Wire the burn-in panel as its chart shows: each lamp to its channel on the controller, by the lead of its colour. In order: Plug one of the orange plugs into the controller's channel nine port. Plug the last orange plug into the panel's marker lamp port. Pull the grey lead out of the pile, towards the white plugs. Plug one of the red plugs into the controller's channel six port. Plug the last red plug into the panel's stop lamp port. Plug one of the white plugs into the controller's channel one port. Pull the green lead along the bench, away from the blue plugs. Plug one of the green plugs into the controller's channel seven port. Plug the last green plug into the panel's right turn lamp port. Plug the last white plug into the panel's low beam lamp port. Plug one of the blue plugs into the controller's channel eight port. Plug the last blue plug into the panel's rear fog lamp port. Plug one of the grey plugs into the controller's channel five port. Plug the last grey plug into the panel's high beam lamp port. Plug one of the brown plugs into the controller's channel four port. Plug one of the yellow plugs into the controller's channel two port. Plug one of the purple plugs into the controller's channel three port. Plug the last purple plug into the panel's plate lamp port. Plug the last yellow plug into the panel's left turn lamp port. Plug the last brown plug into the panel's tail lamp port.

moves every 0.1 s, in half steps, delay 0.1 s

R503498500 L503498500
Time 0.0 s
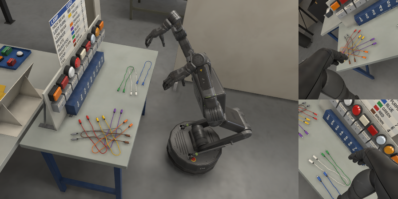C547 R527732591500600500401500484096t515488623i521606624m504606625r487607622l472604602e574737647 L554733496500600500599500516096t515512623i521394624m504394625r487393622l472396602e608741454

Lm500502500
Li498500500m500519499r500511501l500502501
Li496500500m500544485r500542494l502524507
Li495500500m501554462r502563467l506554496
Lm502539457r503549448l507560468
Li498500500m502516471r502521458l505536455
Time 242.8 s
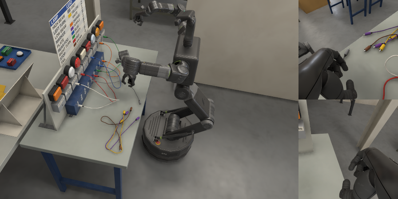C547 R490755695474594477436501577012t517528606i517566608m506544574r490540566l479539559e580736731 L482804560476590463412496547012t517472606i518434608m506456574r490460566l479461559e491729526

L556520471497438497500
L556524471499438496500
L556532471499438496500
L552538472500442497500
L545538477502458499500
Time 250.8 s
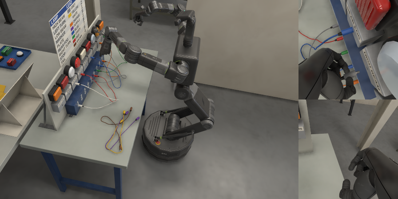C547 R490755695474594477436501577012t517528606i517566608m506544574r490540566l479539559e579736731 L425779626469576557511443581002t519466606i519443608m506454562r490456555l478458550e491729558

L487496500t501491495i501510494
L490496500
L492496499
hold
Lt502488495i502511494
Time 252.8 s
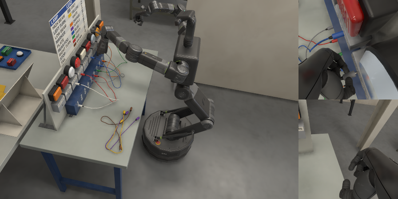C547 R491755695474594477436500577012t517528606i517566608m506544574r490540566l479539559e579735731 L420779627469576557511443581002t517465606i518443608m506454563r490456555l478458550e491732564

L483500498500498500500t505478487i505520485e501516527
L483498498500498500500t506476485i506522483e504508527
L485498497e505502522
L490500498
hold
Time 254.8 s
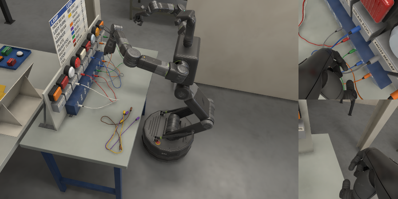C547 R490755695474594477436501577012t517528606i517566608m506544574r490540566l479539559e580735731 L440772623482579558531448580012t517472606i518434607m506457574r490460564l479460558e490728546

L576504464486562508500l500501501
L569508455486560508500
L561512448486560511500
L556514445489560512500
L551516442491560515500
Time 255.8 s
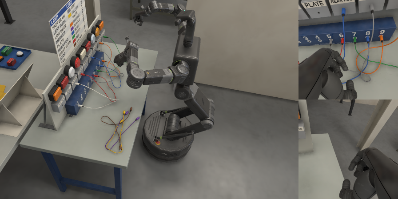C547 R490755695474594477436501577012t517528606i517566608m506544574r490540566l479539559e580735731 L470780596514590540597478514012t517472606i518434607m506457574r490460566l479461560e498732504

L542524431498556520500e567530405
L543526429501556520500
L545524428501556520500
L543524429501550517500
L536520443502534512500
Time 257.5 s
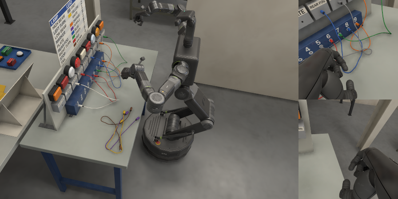C547 R491755695474594477436500577012t517528606i517566608m506544574r490540566l479539559e580736731 L485790571516594531589500455012t517472606i518434607m506457574r490460566l479461560e528746471

B500502500
B500508500
B500516500
R499496493502500499500 B499524500
B499533500
B499540500
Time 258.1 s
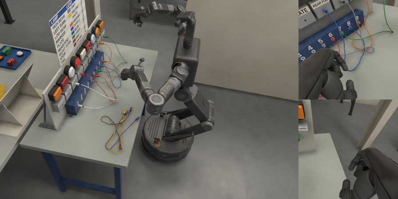C547 R490755690474594477436501577012t517528606i517566608m506544574r490540566l479539559e578735725 L484790566516594531589500455012t517472606i518434607m506457574r490460566l479461560e527746464

L499498496 B499547500
B499553500
B499558500
B499562500
B498565500
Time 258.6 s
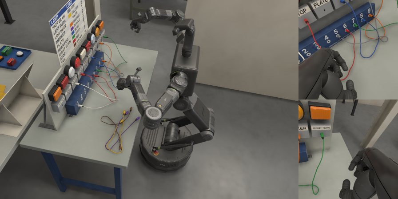C547 R485755664474594478436501577012t517528606i517566608m506544574r490540566l479539559e574735700 L479790540516594531589500455012t517472606i518434607m506457574r490460566l479461560e523746439

B498567500
B498569500
B499568500
B499567500
B499565500
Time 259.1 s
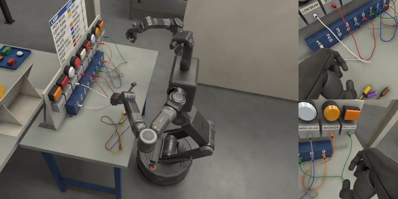C547 R479754628474594478436500577012t517528606i517566608m506544574r490540566l479539559e568736665 L474790504516594531589500455012t517472606i518434607m506457574r490460566l479461560e517746404

B498561500
B498556500
B499552500
B499545500
B499538500
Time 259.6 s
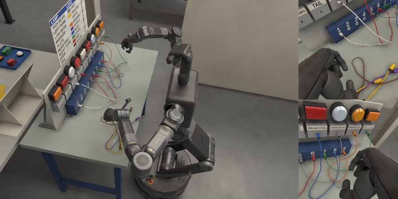C547 R474754596474594478436500577012t517528606i517566608m506544574r490540566l479539559e562736633 L468790472516594531589500455012t517472606i518434607m506457574r490460566l479461560e511746372

B499531500
B500522500
B500513500
B500506500
hold
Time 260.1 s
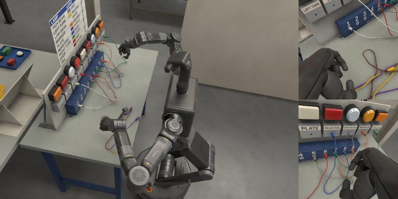C547 R471754582474594478436500577012t517528606i517566608m506544574r490540566l479539559e560736619 L465790457516594531589500455012t517472606i518434607m506457574r490460566l479461560e508746358

hold
hold
hold
R503508485500506500500 L504512489500486500500
R507520471500516500500 L503522482500472500500
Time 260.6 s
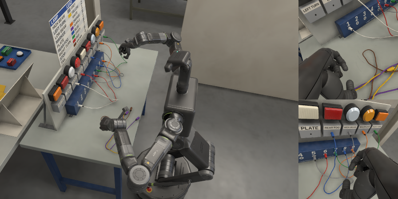C547 R471755582474594478436501577012t517528606i517566608m506544574r490540566l479539559e560736618 L466790458516594531589500455012t517472606i518434607m506457574r490460566l479461560e509746357

R514536453498532501500 L494528479500456500500
R516546441498544501500 L479528481500446500500
R517550435500554503500 L468526482500442500500
R517550435500558503500e404456457 L463524486500442500500
R517550435500558503500e403434440 L467524491500442500500
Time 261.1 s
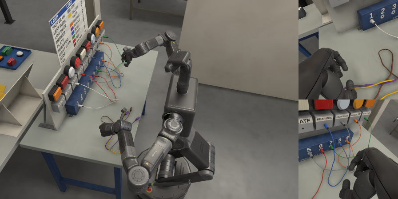C547 R475764570467593486461500592012t517528606i517566608m506544574r490540566l479539559e548732615 L462796453503594535600500492012t517472606i518434607m506457574r490460566l479461560e508748358

R517548438500560503500e402424422 L478524495498440501500
R516544441500560503500e406424409 L490522498498440501500
R516544441498560501500e413426395 L500522497498440501500
R516542443498560501500e426432388 L510522497499442498500
R516542443500560503500e435440380 L519520495499440498500
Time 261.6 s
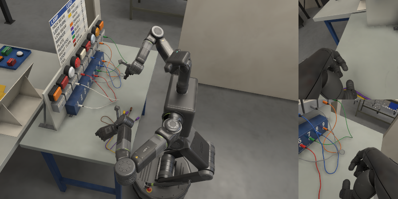C547 R478776555462592505513500599012t517528606i517566608m506544574r490540566l479539559e523714595 L456803451485594532590500543012t517472606i518434607m506457574r490460566l479461560e493750369

R516542443500560503500e440464387 L530520489499440498500e445508562
R516542443500560503500e441496404 L536522484500442500500e454496560
R516542443501560502500 L544522478498442501500e459486554
R516544446501558502500 L547522472499442498500e468488549
R515544445501558502500e452548449 L551522464499440498500e476490540
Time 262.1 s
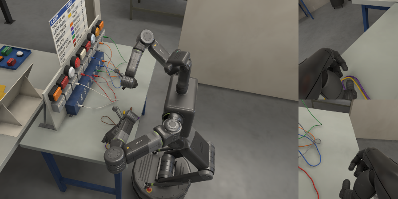C547 R482788541468591526562500578012t517528606i517566608m506544574r490540566l479539559e507708568 L463809447471593520557500582012t517472606i518434607m506457574r490460566l479461560e480751384

R515544445500558503500e457554455 L550524460499442498500e483486529
R516546443501560502500 L540526463499456498500e489484519
R516548443501560502500 L525524470499472498500e496484508
R516552441501558502500 L512514483500486497500e501492502
R517554438501558502500 L506504495
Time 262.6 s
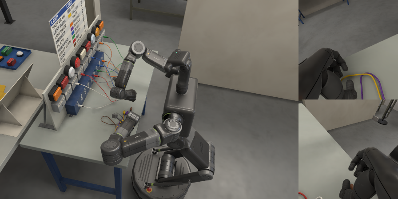C547 R486800527485590540593499536012t517528606i517566608m506544574r490540566l479539559e496720556 L472815437465594507519500598012t517472606i518434607m506457574r490460566l479461560e477748390

R516554441503554500500
R516552446503550500500e482560481
R515544458501534502500e486558496
R512532470498518501500e491544495
R507516484
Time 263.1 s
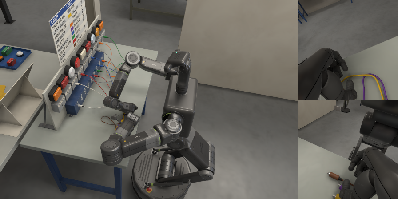C547 R490814512504589546600500492012t517528606i517566608m506544574r490540566l479539559e490735549 L472816436466594506517500599012t517472606i518434607m506457574r490460566l479461560e477747390

R503504495498502501500
R501500502
hold
hold
hold
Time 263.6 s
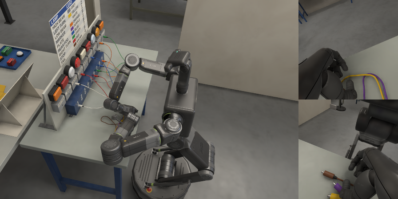C547 R491816510505589545599500489012t517528606i517566608m506544574r490540566l479539559e490737548 L473816437466594506517500599012t517472606i518434607m506457574r490460566l479461560e477747390

hold
R504498505 L504496502
hold
R502498506
L503498503
hold
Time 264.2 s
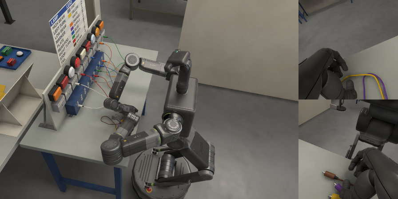C547 R491816511505589545599500489012t517528606i517566608m506544574r490540566l479539559e490737549 L473816437466594506517500599012t517472606i518434607m506457574r490460566l479461560e477747390

hold
R504506517 L485506504498498501500e495490507
R506516536500502500500 L467516506497496500500e491478518
R506530552500504500500e504530550 L455528511499494498500e488476530
R505538555500506500500e505540555 L455536511500492500500e488488530
R506538539e503536536 L469538507e491502520
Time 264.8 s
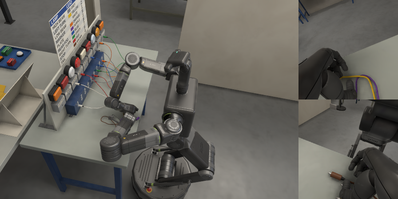C547 R491819516505589545599500488012t517528606i517566608m506544574r490540566l479539559e491739554 L467819438466594505514500599012t517472606i518434607m506457574r490460566l479461560e475744394

R503530516 L487530503500498500500
R504516502 L499516498
L502504499
R503500500
hold
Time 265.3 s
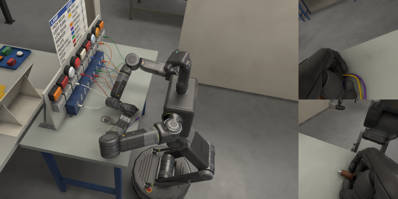C547 R492826521506589545599500486012t518528606i517566608m506544574r490540566l479539559e491745559 L462826438466594504512500599012t518472606i518434607m506457574r490460566l479461560e474745397

Lt500499501
Rt500505500i501495500 Lt500495501i501505501
hold
Ri501495500 Li500505500
Ri500495500 Li500506500
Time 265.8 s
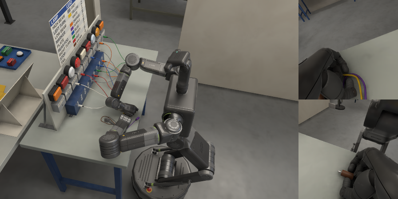C547 R492826521506589545599500486006t518532606i518562608m506544574r490540566l479539559e491745558 L462826439466594504512500599006t518468607i518438608m506457574r490460566l479461560e474745397

Ri500495500
Rt499502500i500498500 Lt500498500i501505500
Rt500506497i501493497m500500499r500500499l500500499 Lt500497500i501505500
Rt501514493i503486492m500500497r500500497l501500497 Lt499497500i500505500
Rt502520488i504481487 Lt499497500i500505499
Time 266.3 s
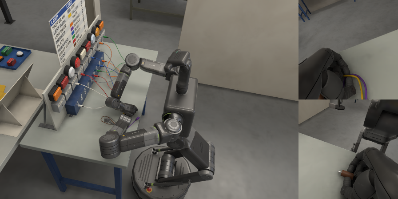C547 R492826521506589545599500486002t518534606i518558608m507544574r490540565l478539559e491745558 L462826438466594504512500599000t518465606i519445608m506457574r490460566l479461560e474745397

Rt501516492i503485491m500500497r500500497l501501497 Lt499497500i500505499
Rt501511495i502489494m500500497r500500497 Lt500496500i501505499
Rt501508496i502491496m500500497r500500497l500500498
Rt501510495i502489495m500500497r500500497l500500498 Lt500495500i501504498
Rt501509496i502491496m500500497r500500497l500500498 Lt500495497i501505496
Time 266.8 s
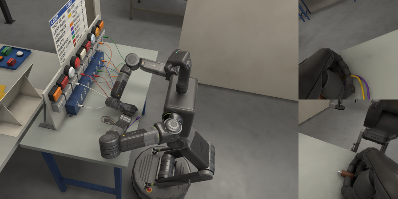C547 R492826521506589545599500486001t518534606i519557608m507544569r490540560l479540555e491745558 L462826439466594504512500599000t518463607i519449609m506457574r490460566l479461560e474745397

Ri501491495m500500497l500501498 Lt501488492i503512491m500500498r500499498l500499498
Rt501511495i502489494m500500497r500501498l500501498 Lt502481487i504518485m500500497r500500497l501500497
Rt501513493i502487492m500500497 Lt502479486i504519484m500500497l501499497
Rt502515492i503485491m500501498l500501499 Lm500500497r500500497l501499497
Rt502517490i503484489r499501499l500501499 Li504519485m500500497r500500497
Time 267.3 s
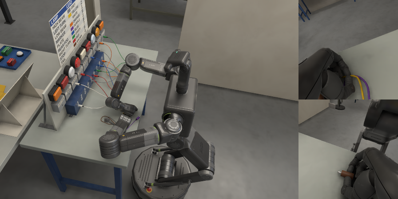C547 R492826521506589545599500486001t518534606i519557608m507544564r491541557l479541552e491745558 L462826438466594504512500599000t518462606i519449608m506457571r490460563l479460556e474745397

Rt502519489i504482488m500501499 Lm500500497r500500497l500500498
Rt502515492i503486491r499501499 Lm500500497r500500497l500500498
Rt501510495i502490494m500501498r500501499l500500499 Lm500500497l500500498
Rt501508496i502491496m500500499 Lm500500497r499499497l500499498
R503494510r500501499 Lm500500497
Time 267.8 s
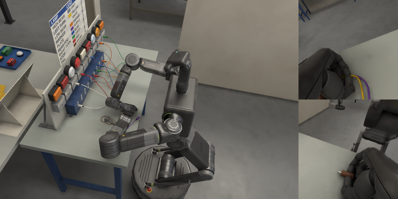C547 R492826521506589545599500486002t518534606i519557608m507546562r490542556l478542550e491745558 L462826438466594504512500599000t518462606i519449608m506457566r491460558l479460553e474745397

R504486525i501491495m500500501r500501500e509504534 Lm500499498l500499499
R507476543500498503500e516496552 Lr500499499l500499499
R509470562501496507500e523482564 Lm500499499
R510468577500494510500e529468569 Lm500499499r500498499
R512474582502494509500e534466568
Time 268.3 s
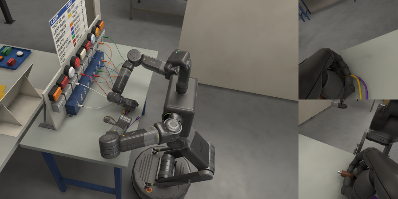C547 R493821531502589545599503488002t518534606i518557608m507546562r490543556l478542550e494743567 L462826438466594504512500599000t518462606i519449608m506455563r490458556l478458551e474745397

R511482584502492509500
R509490585502492512500
R512494585502492512500
R512494588502492512500
R512496588502492512500t501510495i502490494l500500501
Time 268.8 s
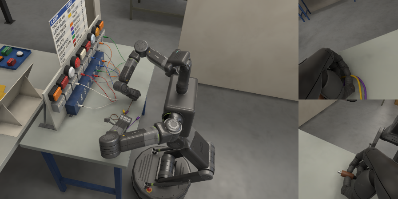C547 R495818553491588546599513495002t518534606i518557608m507546562r490543556l478542550e504736585 L462826438466594504512500599000t518462606i519449608m506455563r490457556l478458551e474745397

R512496585500494510500t501509496i502491495
R510494587500492510500
R510494587502492512500
R511496584500492513500
R512496585500492513500t501510495i501490494e582514560
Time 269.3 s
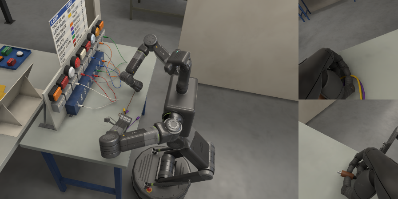C547 R497817575479587545597523502002t518534606i519557608m507546562r490543556l478542551e520734601 L462826439466594504512500599000t518462606i519449608m506455563r490457556l478458551e474745397

R512494585500492510500t501509495
R512494585500494510500t501511494i502489493
R509494582500494510500t501510495i502490494l501500500e586528544
R510496579500494510500t501511494i502489494
R510498567t502513493i503488493
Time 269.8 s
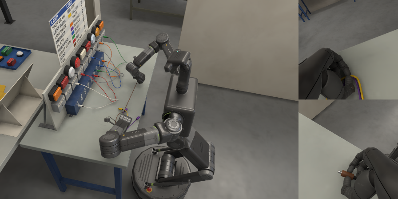C547 R499816597468585542595532507002t518534606i518557607m507546562r490543556l478542551e542738614 L463826439466594504512501599000t518462606i519449608m506455563r490457556l478458551e474745397

R506496546
R503496523501500502500t501509496i502491496
Ri502491495 Lt502483489i504516487
R500496500 Lt501487492i503513491m500500499r500499499l500500499
Li503512491
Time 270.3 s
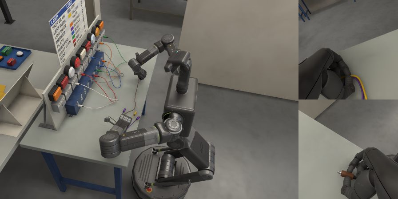C547 R500816606466584542594534508002t518534606i519557608m507546562r490543556l478542551e552741618 L463826439466594503512501599000t518462607i519449608m506455563r490457556l478458551e474745397

Li503513491
hold
Lt501486492i503514490m500500501l500500501
R499498496 Lr500500501
R498498494 Lt501485491
Li503515489
hold
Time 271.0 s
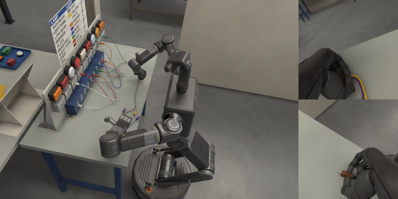C547 R500816605466584542594534509002t518534606i519557608m507546562r490543556l478542551e552741618 L463826439466594503512501599000t518462607i519449608m506455563r490456556l478458551e474745397

Lt501484490i503515488
Li503516488
Lt501483490
Lt502483489i504516487
R502498512500498500500 Lt502482489i504517487
R505498529 Lt502482488
R508498545500496500500e537518511 Lt502481487i504518485
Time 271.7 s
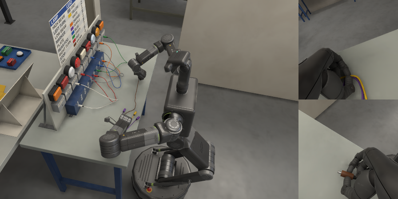C547 R500816606466584542594534509002t518534606i519557608m507546562r490543556l478542551e552741618 L463826439466594504512501599000t518462607i519449608m506455563r490456556l478458551e474745397

R507496553500496500500e543520512 Lt502480486i504519484
R508498558500494500500 Lt502479486
R506496559501494502500 Li504519484
R506496559501494502500
R506496559501494502500
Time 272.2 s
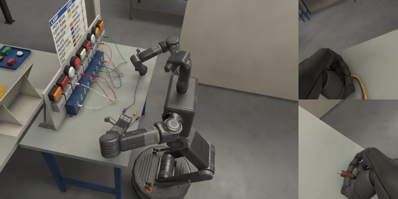C547 R502816620464584540593534513002t518534606i519557608m507546562r490543556l478542551e562745620 L463826439466594503512501599000t518462607i520449608m506455563r490456556l478458551e474745397

R508498558502492499500
R508498558502492499500
R508498558500492500500
R508496558501494502500
R509496559501494502500
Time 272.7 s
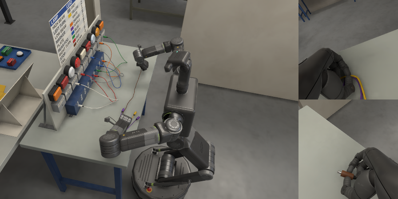C547 R504816635461584538592534519002t518534606i519557608m507546562r490543556l478542551e571748620 L463826439466594503512501599000t518462607i519449608m506455563r490456556l478458551e474745397

R508496558502492499500
R506498559502492499500
R505498557501492502500
R506498559501492502500
R506496559500492500500
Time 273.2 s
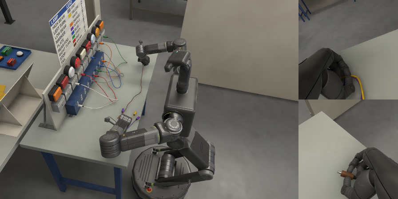C547 R505816651459584535591534525002t518534606i519557608m507546562r490543556l478542551e576750620 L463826439466594504512501599000t518462607i519449608m506455563r490456556l478458551e474745397

R506496559500492500500
R505498557501494502500 Lt502482488i504517486r500500499
R505498557503494500500 Lt501485491i503515489
R505496557502492499500 Lt501484490
R503496559500492500500t502510495
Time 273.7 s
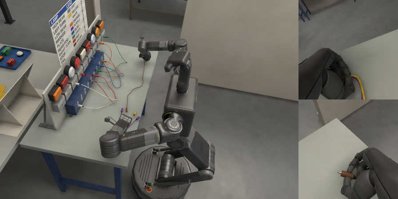C547 R507816666456584533589534531002t518534606i519557608m507546562r490543556l478542551e577750620 L463826439466594503512501599000t518462607i519449608m506455563r490456556l478458551e474745397

R502496557501494502500 Li504516488
R501496558501494502500 Lt502483489
R503496559500494500500 Li504516487
R503496559500494500500t501510495 Li504517487
R502498557502494499500t501512494i502488493 Lt502482489
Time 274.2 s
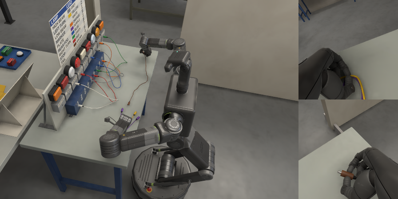C547 R508816682454584530587535536002t518534606i519557608m507546562r490543556l478542551e573750620 L463826439466594504512501599000t518462607i519449608m506455563r490456555l478458551e474745397

R502498557503494500500t502514492i503487492 Lt502482488i504517486
R502496557501494502500t502516491i502485490 Lt502481488i504518486
R502494547t502518489i503483489
R501494533t502520488i504482488 Lt502481487i504518485
R500496516t502519489 Lt502480487i504519485
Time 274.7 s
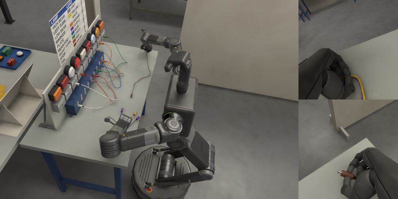C547 R508816697453584527585535540002t518534606i519557608m507546562r490543556l478542551e565749620 L463826439466594503512501599000t518462607i519449608m506455563r490456555l478458551e474745397

R503496503502500499500t502514492i502486491 Lt502480486
R502496499t502510495i502490495m500500499r500501499l500500499 Lt502479486i504519484
Rt501509496i501492496
Rt501509496i500491495
Rm500500501l500500501
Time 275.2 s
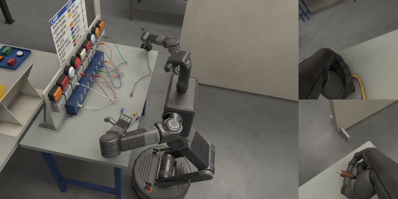C547 R508816699453584528585534541002t518534606i520557608m507546562r490544555l478542550e563749620 L463826439466594504512501599000t518462607i519449608m506455563r490456555l478458551e474745397

hold
hold
R498488491 L494496489
R496478485 L488492482
R491460476500498500500 L483492475t502481487i504518485
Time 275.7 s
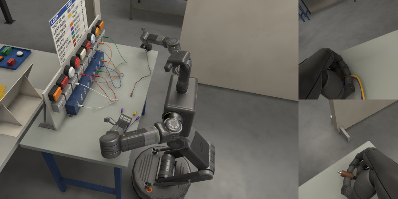C547 R508815698453584528585534541002t518534606i518557608m507546563r490544555l478542551e563749620 L462825438466594503512501599000t518462607i519449608m506455563r490456555l478458551e474745396

R488444466500496500500 L483494475t501485491i503515489m500500499l501500499
R483428450500492500500 L482496474t500490494i502511493
R477422436500490500500t501511494i502489494r500499501 L482496474
R476424425500488500500t502513492i503488492 L483498473
R474432413500486500500t502515491i503486491 L482498474m500500501
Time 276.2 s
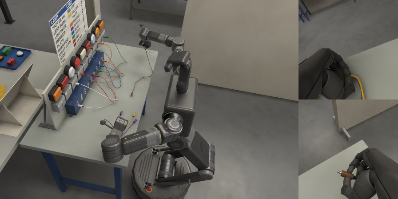C547 R504799687451584525582534545002t518534606i518557608m507546563r490543556l478542551e571747620 L457824432466594503512501599000t518462607i519449609m506455562r490456555l478458550e477743390

R472442404502484499500t502517490i503484489 L482498474501498502500
R472454402500486497500t502519489i504483488 L486498476l500500501
R473464396499486498500i504482487 L492500483
R472472392499484498500
R475476392499482498500t503519488i504482488
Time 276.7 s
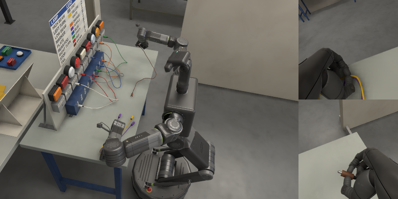C547 R496787662449584520576533556002t518534606i519556607m507546563r490543556l478542551e576748620 L453824427466594504511500599000t518462607i519449609m506455563r490456555l478458551e480742385

R474478390499482498500
R474478390499482498500
R471478387500482500500e476482499
R474480390500482497500e472476497
R474482390500482497500
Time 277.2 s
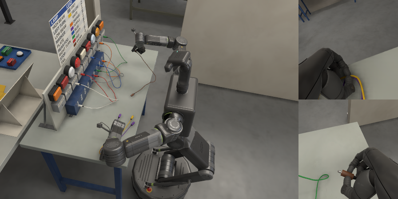C547 R489781635447584513567532567001t518535606i519557607m507546563r490543556l478542551e574746620 L453824427466594504511500599000t518462607i519449609m506455563r490456555l478458551e480742385

R472486389499482498500
R472490389499482498500
R474496390499482498500e447470491
R474500390500482500500e442468488
R475502392500482500500t502517490i504483489e436472484
